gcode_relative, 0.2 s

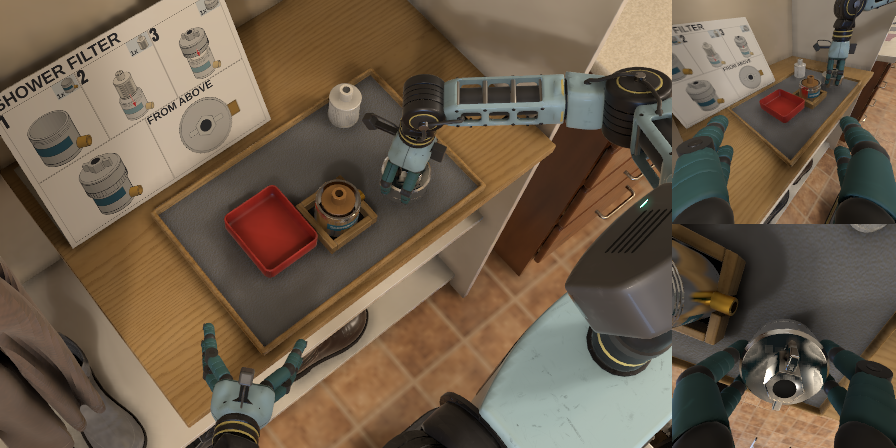R 496 -180 54, -1 0 -100, 43 -90 -1, 70, tips 19 -42 131, 19 44 131, -19 43 131, -19 -43 131. L 379 236 176, 65 -66 -38, -73 -68 -7, 112, tips 19 66 131, 19 -66 131, -19 -66 131, -19 66 131. Base. Camera 57 440 1400, 29 -31 -90, -63 -77 6

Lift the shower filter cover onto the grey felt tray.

T1 G91 G1 X0.1 Y-0.2 Z-6.8 A-0.1 B-0.1 C-0.4 S54.8
T1 M100 (thumb) -0.3 -7.9 3.1
T1 M100 (index) -0.5 12.0 7.0
T1 M100 (middle) -0.5 12.0 6.0
T1 M100 (ring) -0.5 -11.5 6.5
